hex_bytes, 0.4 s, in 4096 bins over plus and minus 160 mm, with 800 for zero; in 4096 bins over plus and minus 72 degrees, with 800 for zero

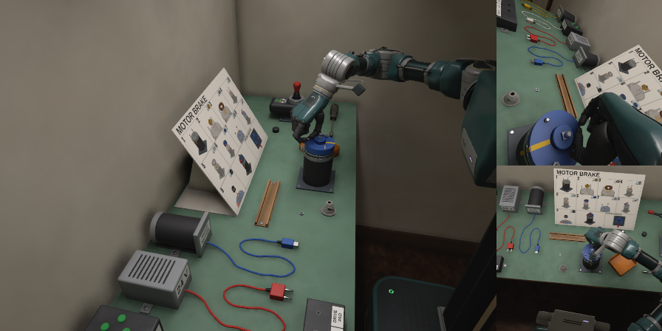R 150 542 845, 0 100 0, -86 0 -52, 3, tips 17 33 106, 18 61 108, 6 43 72, -10 40 64, -21 40 57. Base. Camera 682, -2 59 80, 100 4 0

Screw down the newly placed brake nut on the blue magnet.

80681080580A7F7332F898008008008008008008017FD80F80080080C7FE7FB80C800800800
